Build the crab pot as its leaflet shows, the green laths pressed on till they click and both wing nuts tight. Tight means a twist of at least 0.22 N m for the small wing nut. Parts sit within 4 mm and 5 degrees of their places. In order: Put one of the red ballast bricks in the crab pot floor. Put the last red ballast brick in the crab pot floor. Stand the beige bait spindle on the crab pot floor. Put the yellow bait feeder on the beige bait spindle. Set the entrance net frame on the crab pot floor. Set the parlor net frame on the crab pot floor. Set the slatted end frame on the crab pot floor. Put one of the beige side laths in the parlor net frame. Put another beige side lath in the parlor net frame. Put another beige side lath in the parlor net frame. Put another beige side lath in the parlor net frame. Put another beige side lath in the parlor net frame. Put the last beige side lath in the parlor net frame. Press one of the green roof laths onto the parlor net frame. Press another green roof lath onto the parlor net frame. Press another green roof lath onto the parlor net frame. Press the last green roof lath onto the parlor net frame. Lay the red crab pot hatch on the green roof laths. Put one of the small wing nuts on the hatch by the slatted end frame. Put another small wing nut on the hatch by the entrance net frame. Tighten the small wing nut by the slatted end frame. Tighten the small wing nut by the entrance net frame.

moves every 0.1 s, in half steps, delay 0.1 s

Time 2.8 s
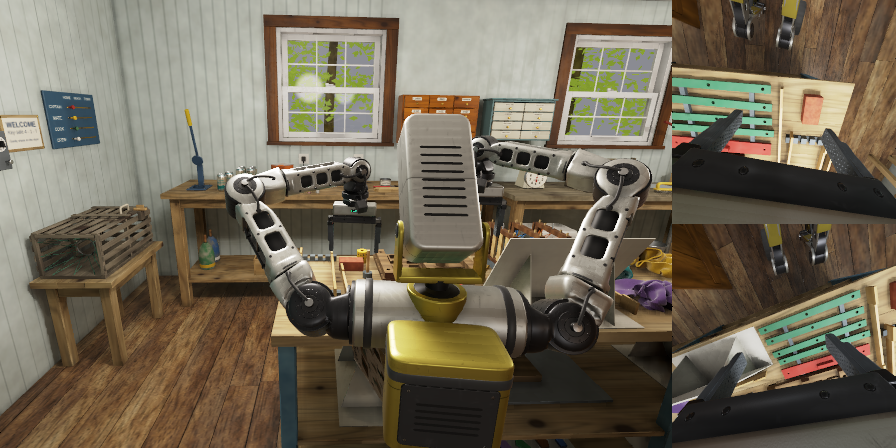C516 R593570477500600500401500510110e641528424 L517585483500600500400500510110e454542450

hold
R500496500 L500496500
R500486500e500486500 L500486500e500486500
R500472500e500470500 L500472500e500470500
R500460500e500460500 L500460500e500460500
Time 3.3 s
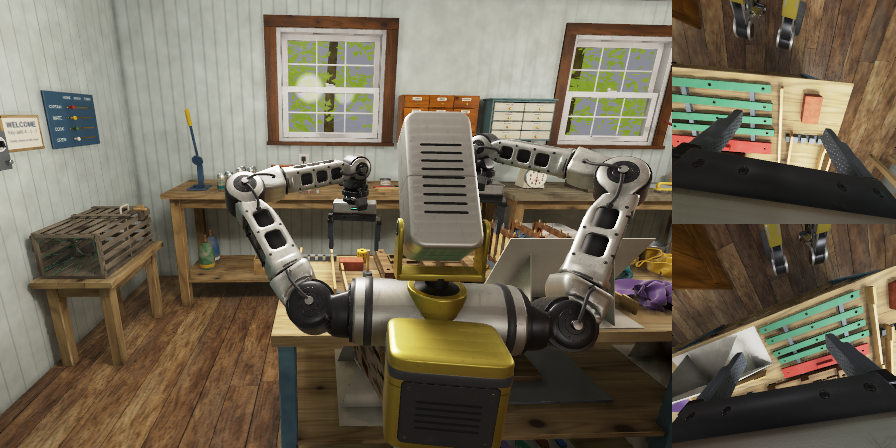C516 R593568477500600500401500510110e641527424 L517582483500600500400500510110e454540450

R500452500e497458500 L500452500e501458499
R500452500e497460500 L500452500e501458499
R500458500e500462500 L500458500e500460500
R500460500e500460500 L500462500e500462500
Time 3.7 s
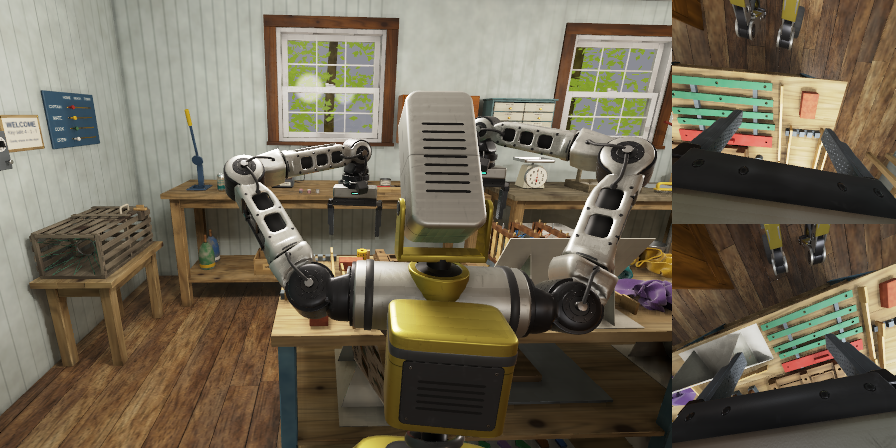C516 R593558477500600500401500510110e640518424 L517572483500600500400500510110e454531450

R500462500e500460500 L500462500e500462500
R500462500e500460500 L500460500e500462500
R500462500e500460500 L500460500e500460500
R500462500e501460501 L500462500e500460500
